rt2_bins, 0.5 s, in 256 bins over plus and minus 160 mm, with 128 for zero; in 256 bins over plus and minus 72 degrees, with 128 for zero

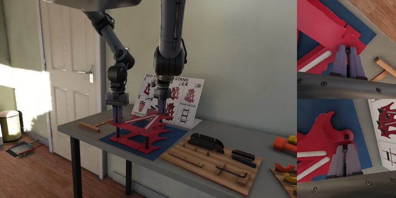R 462 -6 96, -1 0 -100, 98 -19 -1, 8. L 209 84 97, 0 -1 -100, -45 89 0, 8. Base. Camera -415 -477 400, 82 52 -24, 54 -84 4

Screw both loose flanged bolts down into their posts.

0 128 128 128 128 127 111 254 129 129 129 128 128 111 254 128 128 128
